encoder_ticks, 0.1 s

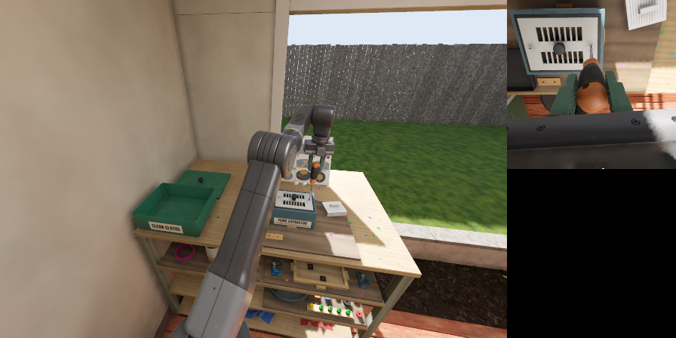R joints 51 58 24 -1 99 -21, 449 -585 1147, -1 0 -100, -51 -86 0, 33. Torso joints 512. Camera -87 -41 1577, 77 -37 -52, -43 -90 0
2626,2703,2316,2042,3179,1814,33,512

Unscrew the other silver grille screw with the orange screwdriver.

2622,2693,2341,2035,3157,1476,23,512
